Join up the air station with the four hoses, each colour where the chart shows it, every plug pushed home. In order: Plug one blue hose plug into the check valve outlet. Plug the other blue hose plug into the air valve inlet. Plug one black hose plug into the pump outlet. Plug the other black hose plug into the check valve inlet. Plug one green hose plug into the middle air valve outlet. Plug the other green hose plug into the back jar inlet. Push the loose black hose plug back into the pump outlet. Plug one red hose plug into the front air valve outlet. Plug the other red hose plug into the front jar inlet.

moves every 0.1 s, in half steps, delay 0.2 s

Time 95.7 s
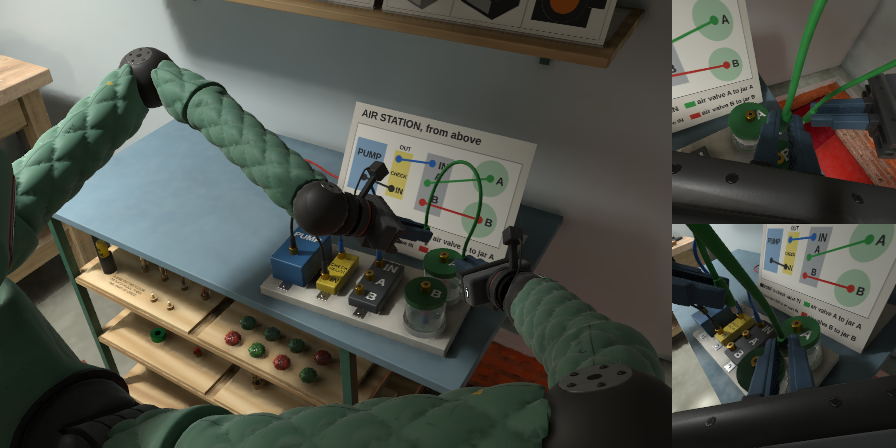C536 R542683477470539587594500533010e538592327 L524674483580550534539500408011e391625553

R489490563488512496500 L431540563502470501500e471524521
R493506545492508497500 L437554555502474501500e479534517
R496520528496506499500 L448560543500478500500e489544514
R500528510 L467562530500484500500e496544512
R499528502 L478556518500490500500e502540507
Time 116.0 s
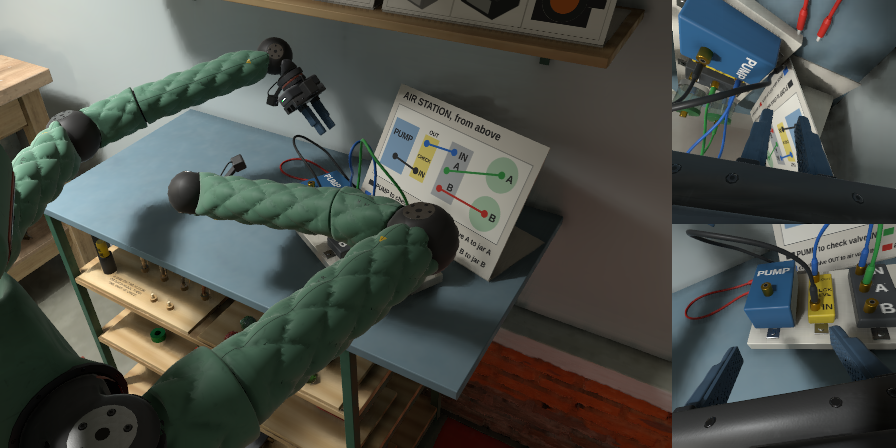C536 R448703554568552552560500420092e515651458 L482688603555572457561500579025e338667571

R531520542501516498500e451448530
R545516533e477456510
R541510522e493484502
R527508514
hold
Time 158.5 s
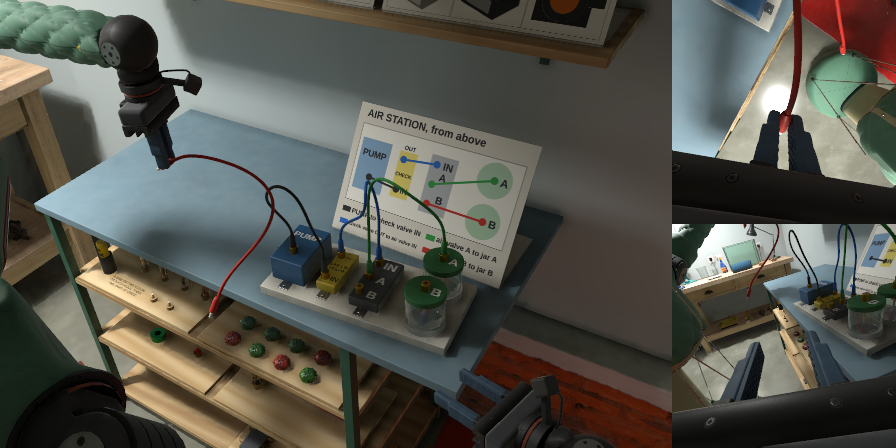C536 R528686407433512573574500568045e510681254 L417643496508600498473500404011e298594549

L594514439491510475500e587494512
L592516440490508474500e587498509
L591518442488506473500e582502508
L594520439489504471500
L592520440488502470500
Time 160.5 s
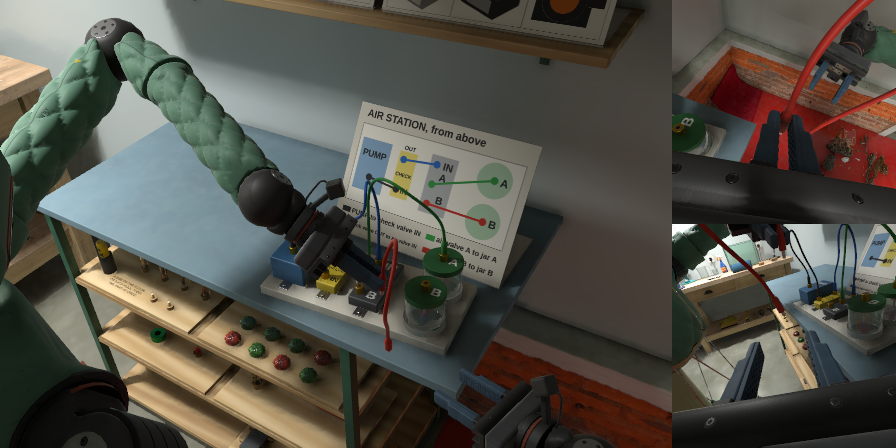C536 R528686407433512573574500568045e509681254 L508664438579551467462500408011e385613551

hold
L496496499
hold
hold
hold
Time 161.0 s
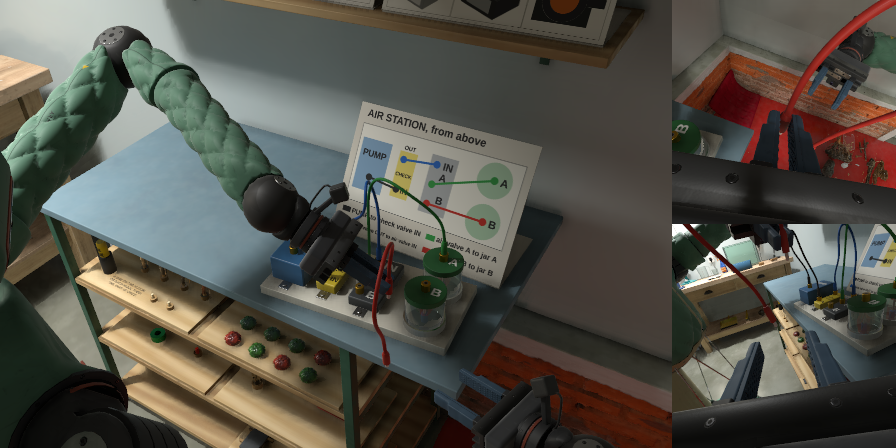C536 R528686407433512573574500568045e509681254 L509665438580550466461500408011e386614552

hold
hold
hold
hold
hold
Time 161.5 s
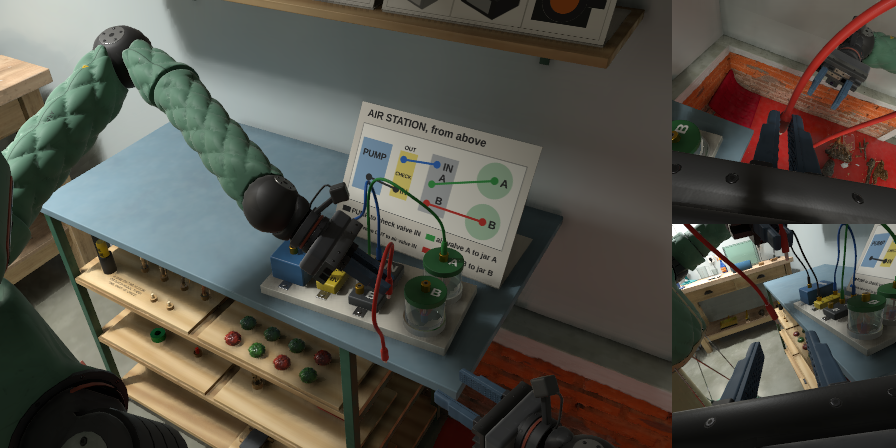C536 R528686407433512573574500568045e509681254 L509665438580550466461500408011e385614552

hold
hold
hold
hold
R483496509497500495500
R468494521492500491500
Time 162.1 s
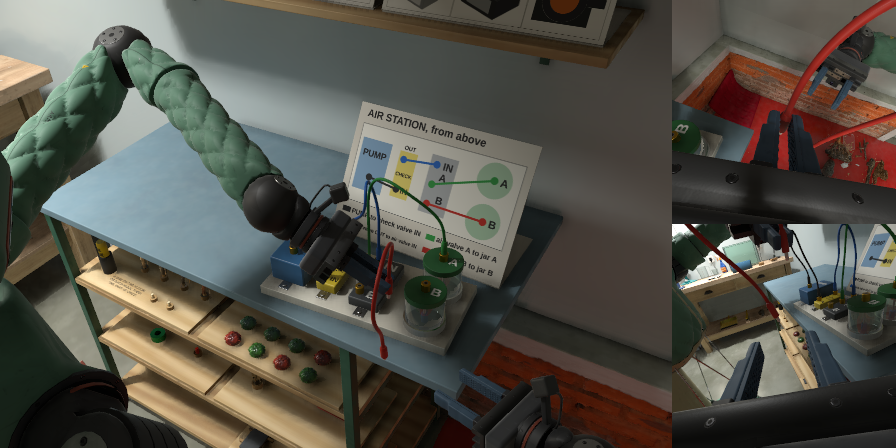C536 R528686407433512573574500568045e509681254 L509665438580550466461500408011e385614552

R454494533487500487500
R443494537484500485497e526478518
R444492535484500485500e528482522
R451492533485502486500
R459494529489502489500
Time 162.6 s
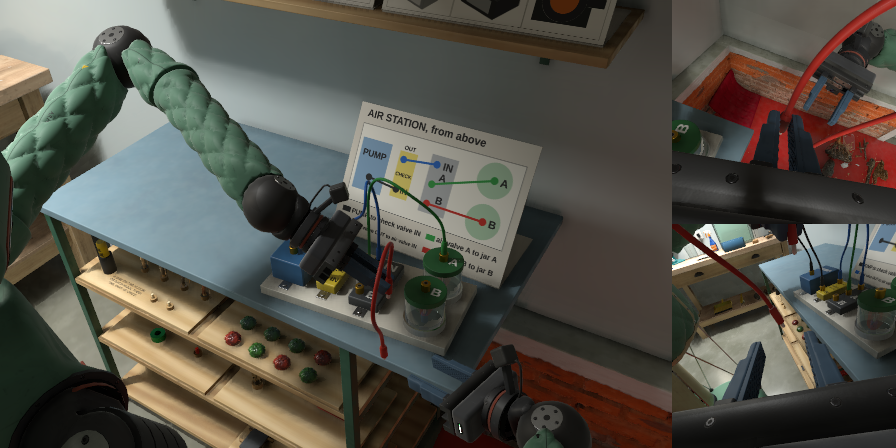C536 R518686415435526571574500568042e513677256 L509665438580550466461500408011e385614552

R466500524491500493500
R469502524494500495500
R472506523497500498496
R474508520
R478508518
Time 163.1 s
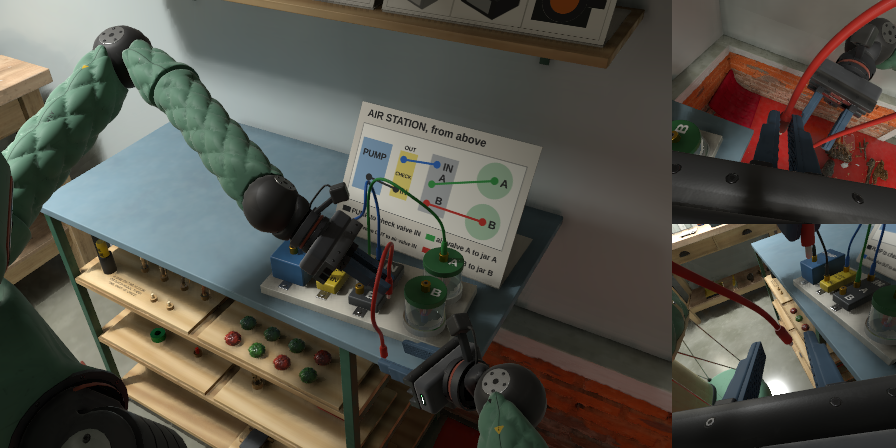C536 R508686423438538568574500567038e520671261 L509665438580550466461500408011e386614552

R487504510
hold
hold
R496496499500500500462
hold
hold
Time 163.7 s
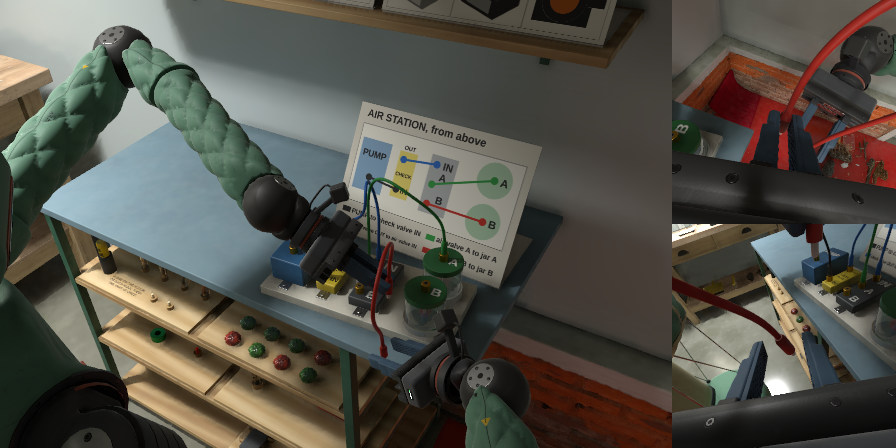C536 R505688425438538568574500567038e522669263 L509665438580550466461500408011e386614552

hold
hold
hold
hold
hold
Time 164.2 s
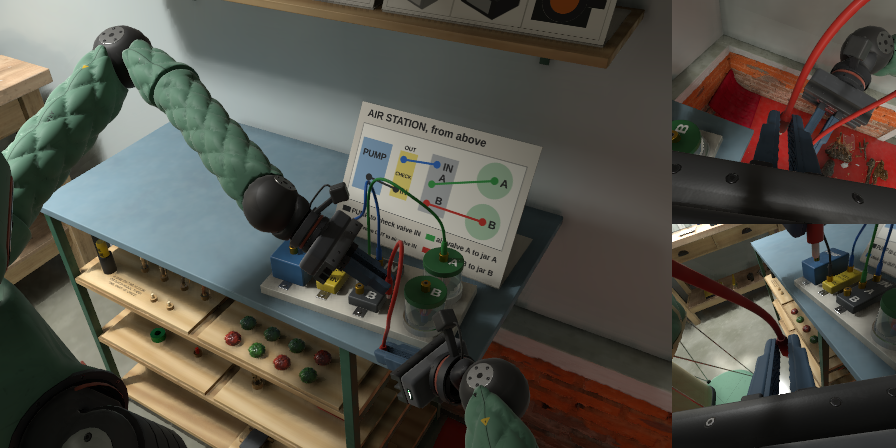C536 R505688425438538568574500567011e522669263 L509665438580550466461500408011e386614552

hold
R508494519498500499500 L494508521502492501500
R516492541498500496500 L490520543502484501500
R525490563497500495500 L488530564500476503500e482532519
R532488573494500495500 L487536579502470504500e481530518
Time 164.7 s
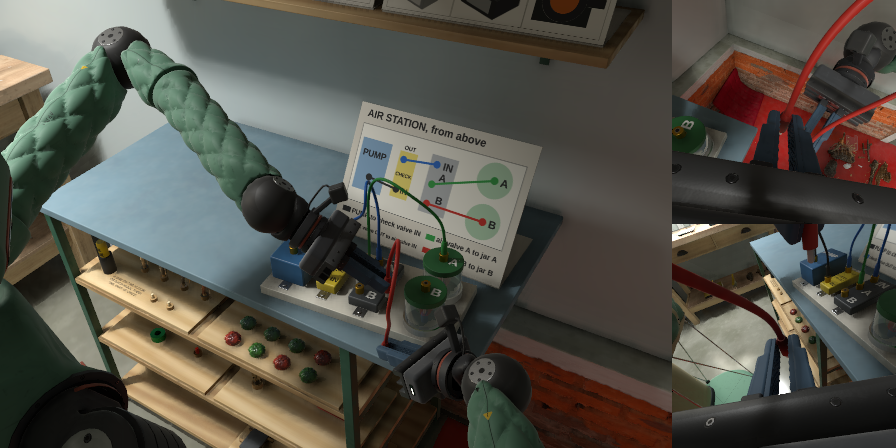C536 R507687430438539568574500568011e526666268 L508667442581551472467500406011e384617554

R536484581494500495500 L489538585502466501500e478534521
R537486582495502493500 L490538584500466500500
R539486584495502493500e556444594 L489538583500464500500
R539484584495500493500e550440598 L487536579502464501500
R537484582495500493500 L483536568502466501500
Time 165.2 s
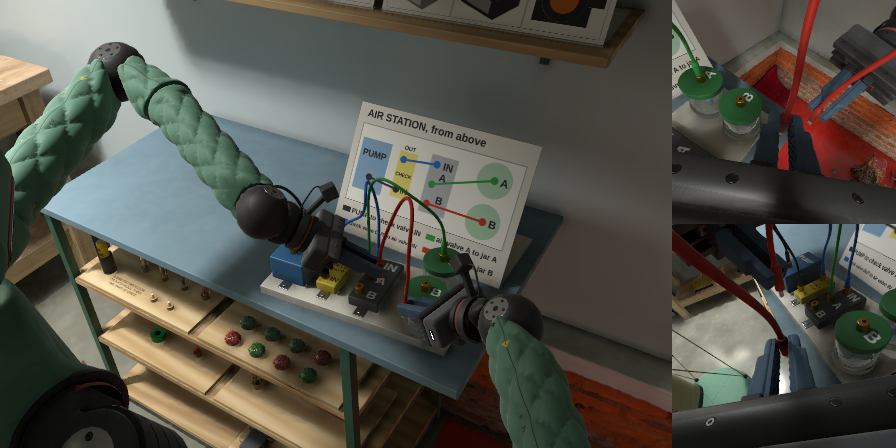C536 R517685450440545566574500567011e539655285 L506677463585552495494500400011e378624558

R537484582495502493500 L478540561500464503500e501532508
R532488573495502496500 L481542554500464500500e512534504
R526492561495502496500 L484544546501464498500e522538502
R518506542 L485548542501464498500e526542500
R510520526500500497500 L486542540502466497500e528540497
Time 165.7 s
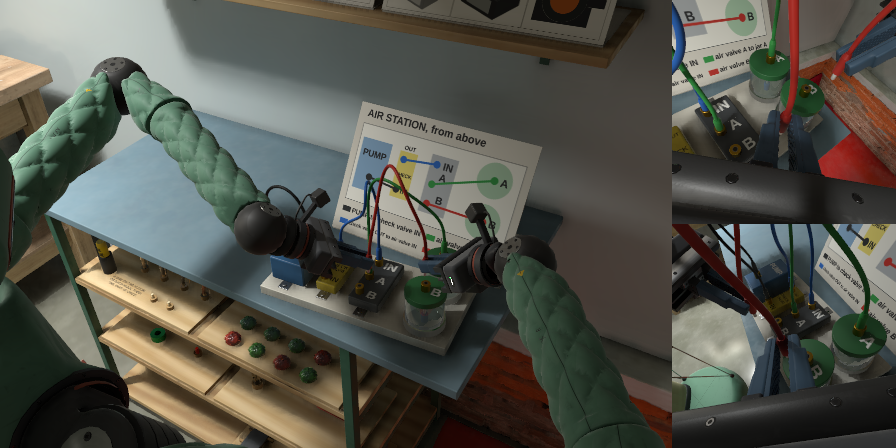C536 R527682471442551563574501568011e550641309 L502689481582553523527500404011e376633561

R503530512 L485532539502472497500e517534498
R499528504 L482518536502478497500e503524502
R496516499 L481516531502484497500e496522505
L483520522502490497500e495524506
L490526510e499526504
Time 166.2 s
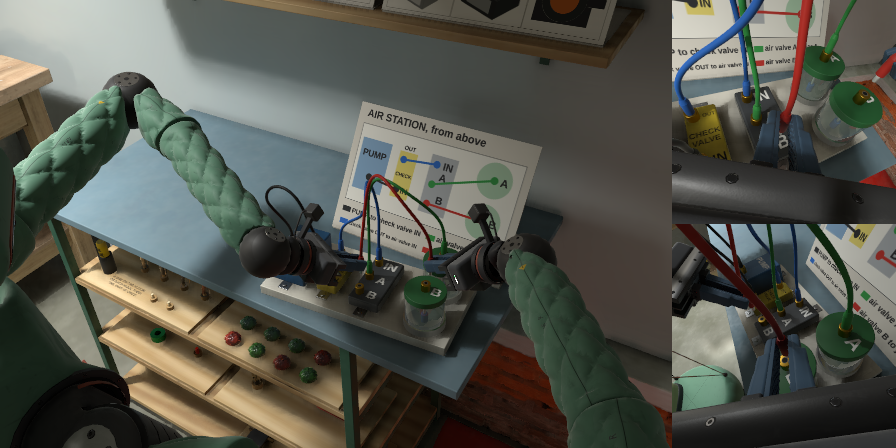C536 R529689477443553563574500567011e553640317 L498699492574550545552500415011e379642562

L495528503e503526502
R498498499 L497520500e504520501
L498504499e507510498
Le503508500
hold
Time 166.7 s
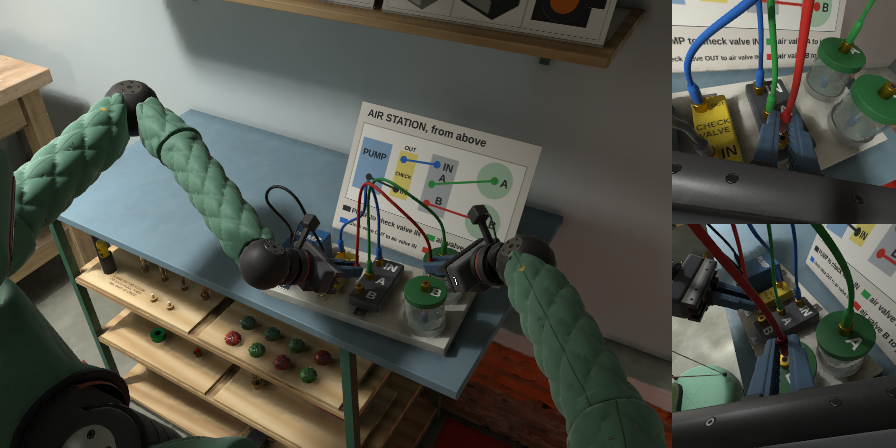C536 R529689477443553563574500567011e553640317 L497705494573550547553500415011e379647562

hold
R496498499 L500498497
R491502498 L501502496
R490502497 L501504496501500498500
R490502497 L499502494
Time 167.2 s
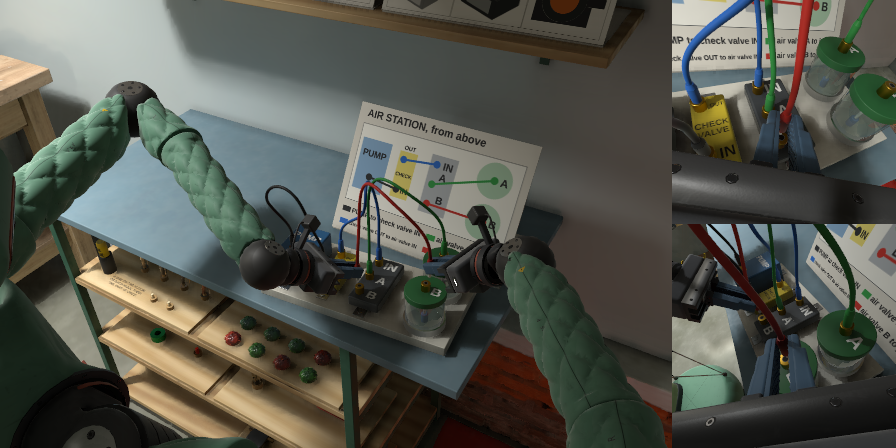C536 R529689477443553563574500567011e553640317 L497705493573550546553500415011e379647562

R492504497 L499504494
R496506499 L498506499
R497506500 L497508500e507506498
R497506500 L497508500
R497506500 L497508500
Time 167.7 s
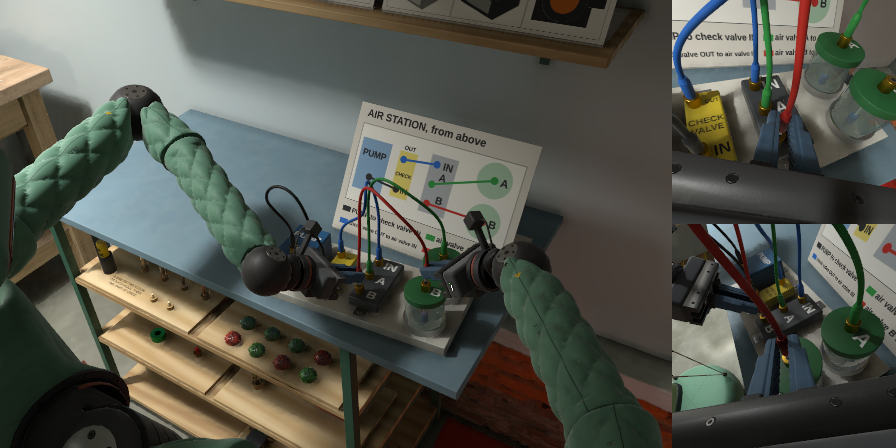C536 R528692476443553563574500567011e553641317 L497707493574549547553500415011e380649562

R497508500 L497508500
R498508499 L497508500
R498510499 L497512500
R498510499 L498512499
R498510499 L497514500
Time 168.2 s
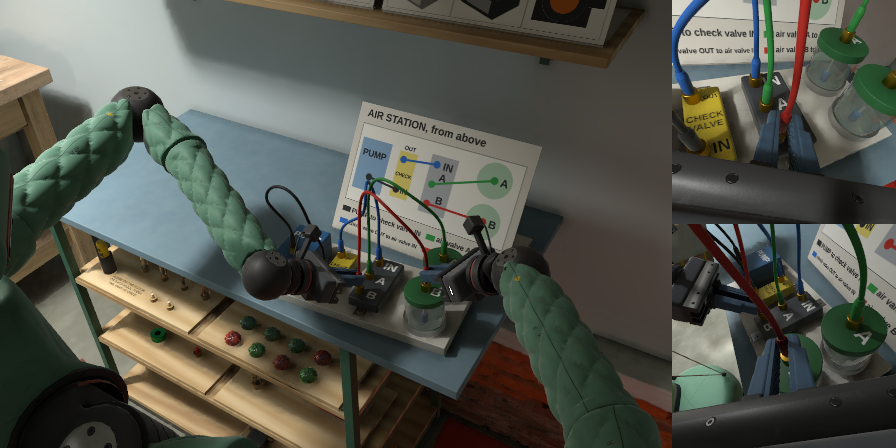C536 R528694476443552563574500567011e553641317 L497709493574548547553500415011e381650562

R498514499 L497516500
R497516500 L497516500
R497514500 L497514500
hold
hold
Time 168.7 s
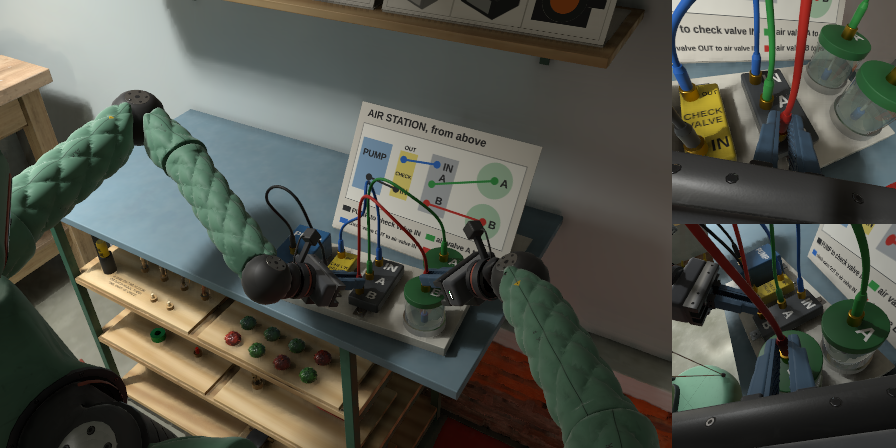C536 R528696476442552563574500567011e553643317 L497711493575547547553500415011e381652562

R498504499 L498508499
R497500500 L498502499
R497496500 L497498500e501494498
R496492499 L497492500e501490498
hold
hold
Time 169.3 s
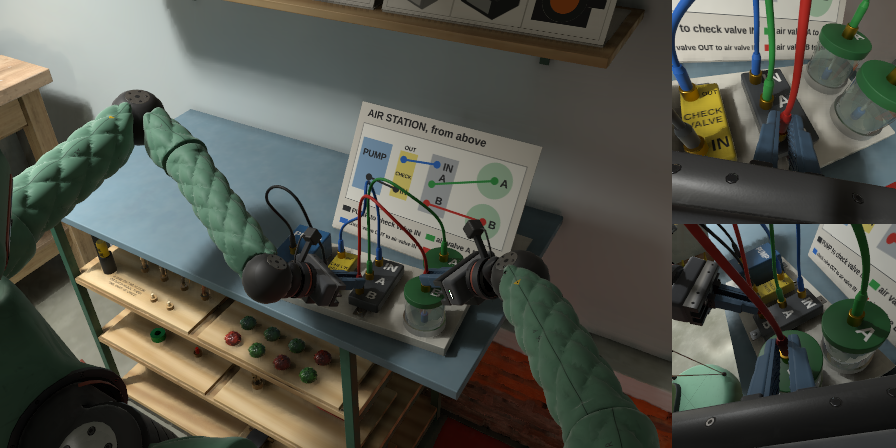C536 R528696476442552563574500568011e553643317 L497711493574548547553500415011e381651562

L497492500500500497500
hold
hold
R496502499 L498502499
R496512499 L498512499
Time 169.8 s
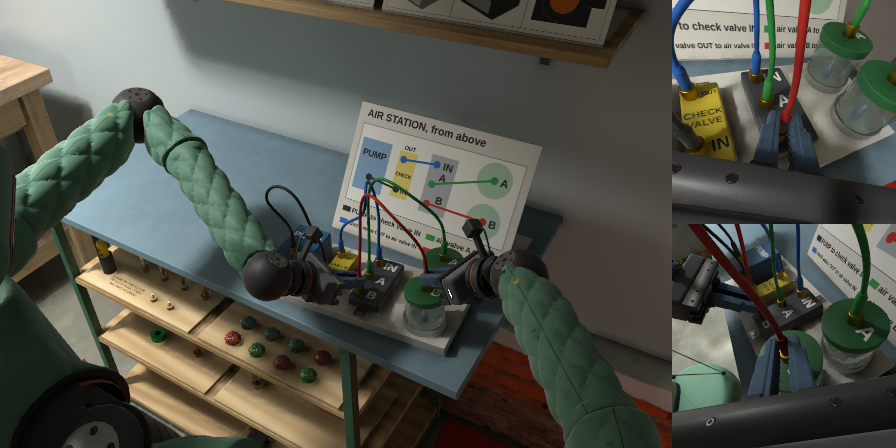C536 R528695476443553563574500567011e553642317 L497711493574550546553500415011e381650562

R497514500 L498514499
R497512500
R497510500 L497510500
R497506500496500499518 L497508500498500503518
R497502500 L497504500
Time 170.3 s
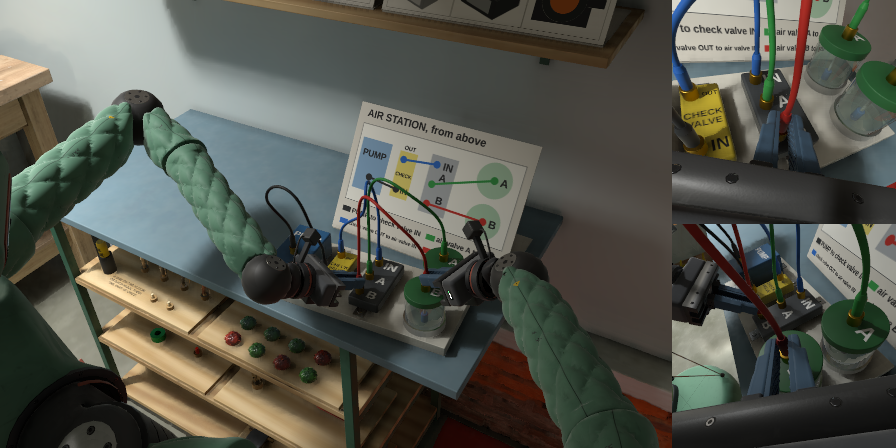C536 R528696476443552564574499567011e553643317 L497711493574547547554500416011e381652562

R497496500 L498496499
hold
hold
hold
hold
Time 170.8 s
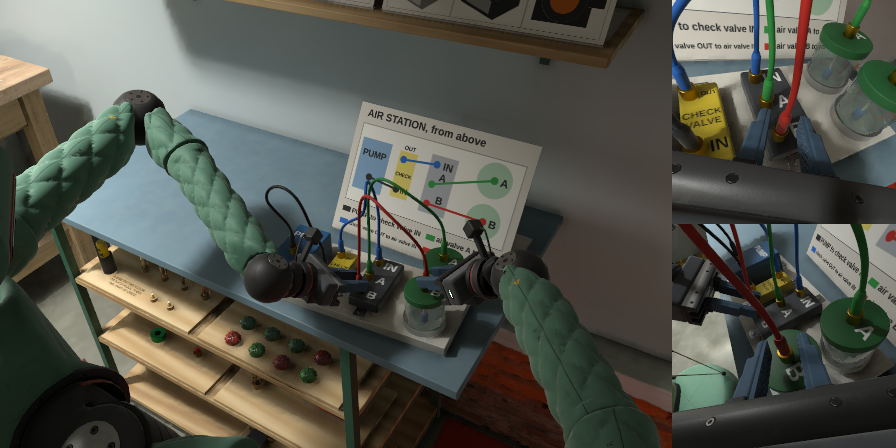C536 R528696476443553563574500567029e553642317 L498711493574549547553500416029e381652562

R497498500
hold
hold
R508486486 L485488486e504496498
R520476475e495504483 L474478472e509490495
R526468467e493500479 L469472458e515490494
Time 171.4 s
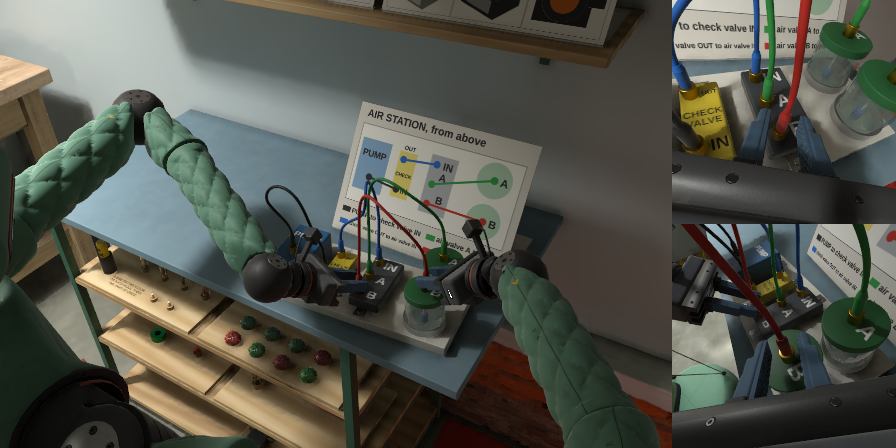C536 R528696476443553563574500567029e553643316 L497711492574549547554500416029e381651562

R526462467500500500504e493500479 L466468453500500500506e519488492
R529452459e489504471 L460464441499504502500e521484489
R528442451500498500519e486506463 L459454432498510503521e519476489
R524444437e481512452 L459452432497518508500e505470494
R517452427500500500515e476516443 L461452436496524512514e489464501
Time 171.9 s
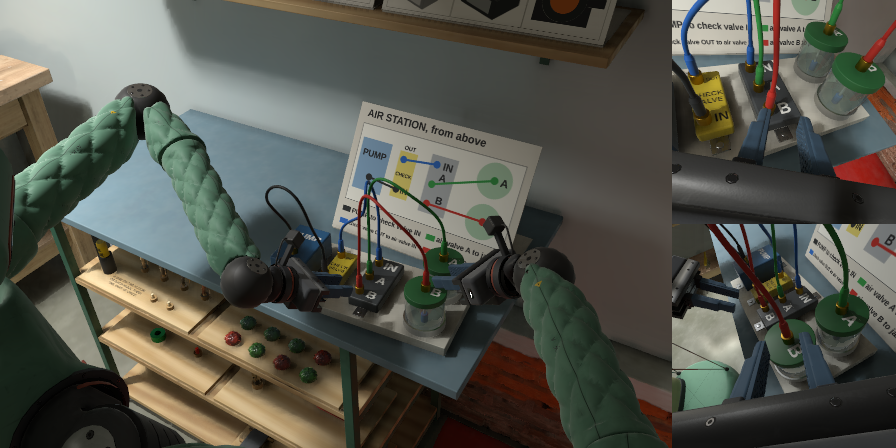C536 R536685466443553563574500567043e549644305 L488703479574550544551500414043e386645559

R512460426 L466456446495528513500e476464504
R509466431500500500507 L470460454493526512506e472466506
R505476448 L477470467495520509500
R503484464 L484480478498516506500
R500490484 L493490489
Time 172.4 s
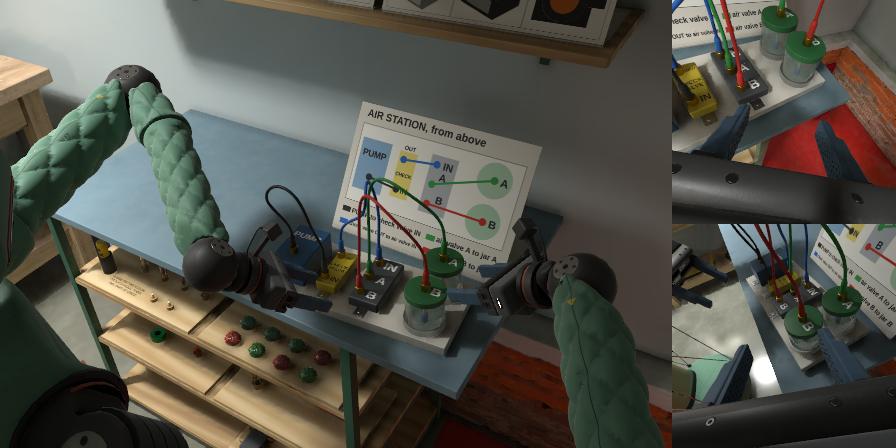C536 R541674447443553563574500567070e541650289 L479691464577559525531500405070e381635560

R498494496 L497496498499502502500
hold
L497496500
hold
hold
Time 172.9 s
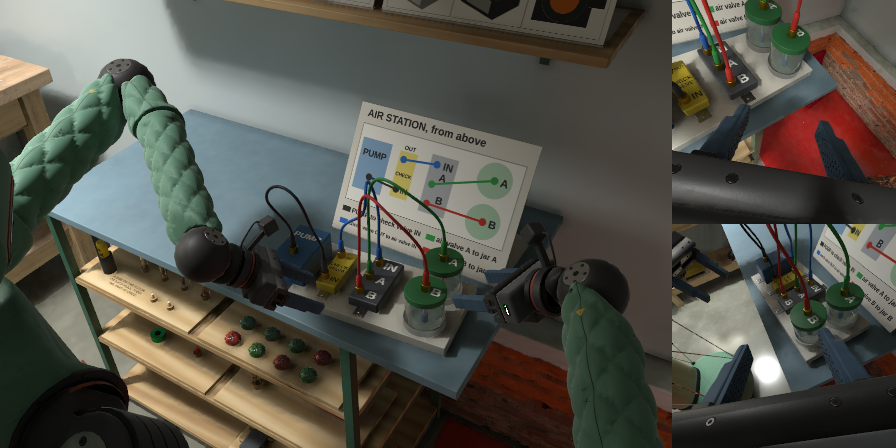C536 R541673444443553563574500567070e540651287 L478690462576561521526500403070e380634560

hold
hold
hold
hold
hold
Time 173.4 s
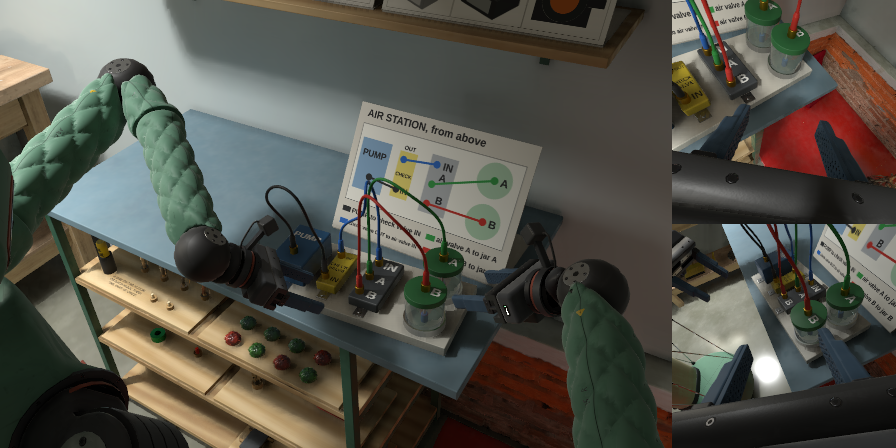C536 R541673444443553563574500567070e540651287 L478689461576561521526500403070e380634560

hold
hold
hold
hold
hold
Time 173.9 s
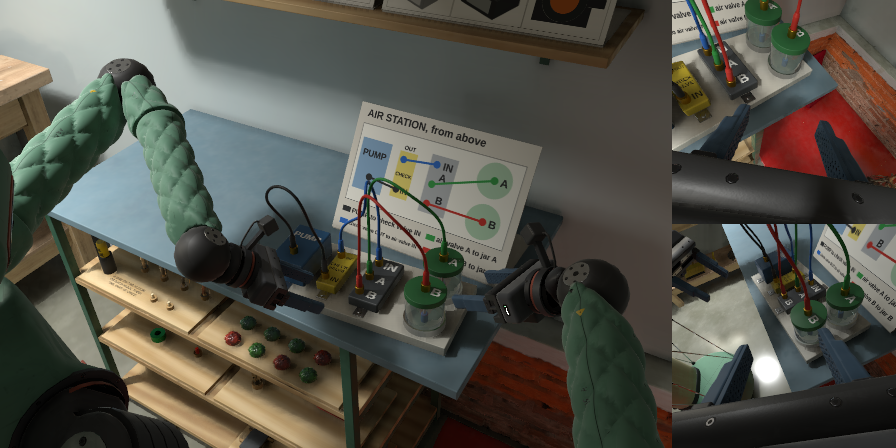C536 R541673444443553563574500567070e540651287 L478690461576561521526500403070e380634560

done
